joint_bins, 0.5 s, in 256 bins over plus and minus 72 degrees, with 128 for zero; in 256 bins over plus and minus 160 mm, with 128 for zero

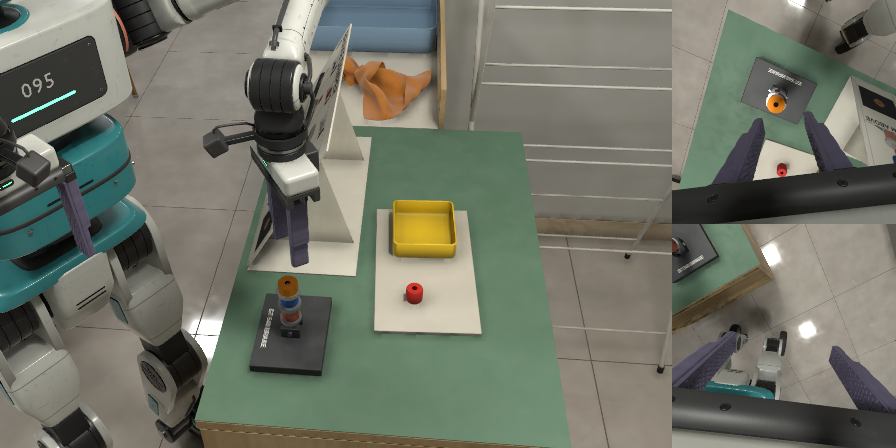R joints 105 43 -75 121 -67 106 -98, 337 -158 278, 0 0 -100, 0 -100 0, 128. L joints 117 32 -114 98 111 -79 -54, 464 146 188, 0 0 -100, -92 39 0, 54. Torso joints 398. Base. Camera 1024 -371 892, -50 55 -66, 75 66 -2

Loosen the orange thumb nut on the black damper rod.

128 128 128 128 128 128 128 255 119 125 132 125 122 129 57 108 128 128 128 128
